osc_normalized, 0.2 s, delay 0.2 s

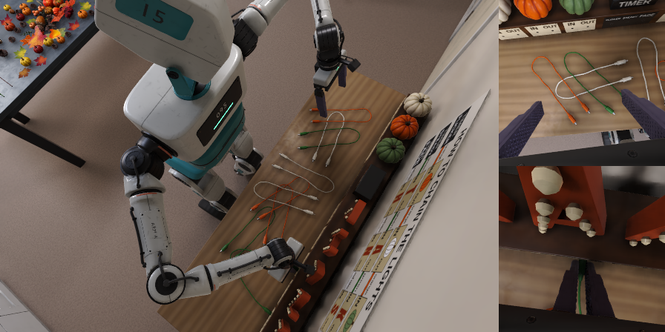R 534 -239 39, 25 -2 -97, -5 -100 0, 12. L 366 310 219, 26 0 -97, 0 -100 0, 128. Base. Camera 482 -269 1123, -24 23 -94, 84 53 -9

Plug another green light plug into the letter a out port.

[-0.055, 0.002, 0.000, -0.004, 0.059, 0.000, 1.00, 0.000, 0.000, 0.000, 0.000, 0.000, 0.000, -1.00, 0.000, 0.000, 0.000]
